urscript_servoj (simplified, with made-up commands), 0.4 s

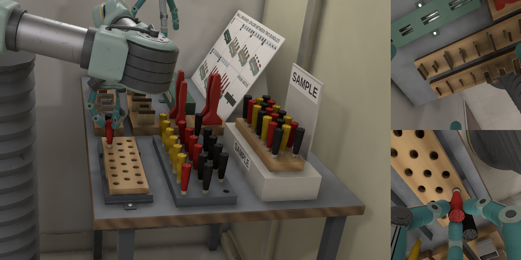R joints 80 23 -88 121 -137 114 125, 383 -53 100, 0 0 -100, -42 91 0, 19, tips 0 -16 145, 16 9 145, -15 8 145. L joints 106 39 -98 81 -116 114 -87, 566 268 248, 0 0 -100, 0 -100 0, 142, tips 0 82 147, 71 -41 147, -71 -41 147. Torso joints 323. Base. Camera 188 -1100 557, 33 85 -40, 94 -32 10
right: servoj([1.3949, 0.4075, -1.5309, 2.1103, -2.3883, 1.9886, 2.1796])
right: rq_move(221)
right: set_thumb([0.000, -0.016, 0.145])
right: set_index([0.016, 0.009, 0.145])
right: set_middle([-0.015, 0.008, 0.145])
left: servoj([1.8432, 0.6878, -1.7178, 1.4060, -2.0302, 1.9967, -1.5217])
left: rq_move(0)
left: set_thumb([0.000, 0.082, 0.147])
left: set_index([0.071, -0.041, 0.147])
left: set_middle([-0.071, -0.041, 0.147])
set_torso([0.323])
set_base([0.000, 0.000, 0.0000])

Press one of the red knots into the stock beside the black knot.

right: servoj([1.4777, 0.3781, -1.4894, 2.0225, -2.3092, 2.0208, 2.1046])
right: rq_move(217)
right: set_thumb([0.000, -0.019, 0.146])
right: set_index([0.017, 0.009, 0.145])
right: set_middle([-0.015, 0.009, 0.145])
left: servoj([1.8435, 0.6889, -1.7174, 1.4076, -2.0303, 1.9967, -1.5209])
set_base([0.000, 0.000, 0.0005])
